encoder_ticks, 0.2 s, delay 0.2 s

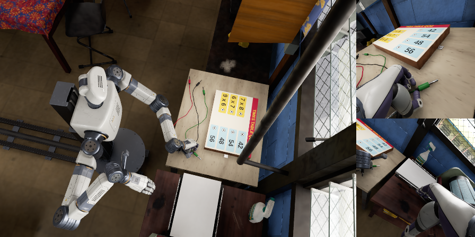R joints 84 96 -43 139 -87 92 -131, 349 -350 292, 0 0 -100, 100 -10 0, 96, tips 15 -12 123, 21 106 124, 4 106 125, -13 107 122, -28 104 102. L joints 51 -4 -64 79 2 -105 115, 599 -67 9, 27 -21 -94, -61 -79 0, 6, tips 18 -32 106, 18 -62 108, 6 -44 74, -10 -40 66, -22 -39 59. Torso joints 624. Base. Camera 525 -576 1682, -3 40 -92, 99 14 3
3004,3139,1558,3627,1062,3096,557,96,15,-12,123,21,106,124,4,106,125,-13,107,122,-28,104,102,2627,2001,1323,2948,2065,857,3354,6,18,-32,106,18,-62,108,6,-44,74,-10,-40,66,-22,-39,59,624,0,0,2048

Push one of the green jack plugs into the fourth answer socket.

3003,3140,1556,3627,1061,3094,557,96,15,-12,123,21,106,124,4,106,125,-13,107,122,-28,104,102,2639,2012,1284,2931,2098,876,3396,7,18,-31,106,18,-62,107,6,-44,73,-10,-40,66,-21,-39,59,625,0,0,2048
